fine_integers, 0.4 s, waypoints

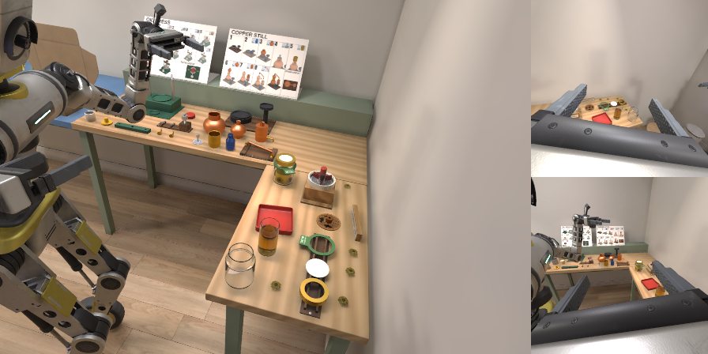R 257 -248 415, 45 89 -7, 88 -42 23, 110. L 407 273 476, 70 -71 -7, -71 -70 -5, 110. Base. Camera 544 -740 735, 12 82 -57, 99 -8 9
25741,-24783,41456,-15290,-12126,-16498,11000,40744,27337,47580,18211,-8158,17360,11000,0,0,0

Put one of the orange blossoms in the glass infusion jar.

25805,-24717,41481,-15288,-12133,-16483,11000,40855,27317,47543,18207,-8159,17341,11000,9318,670,1415
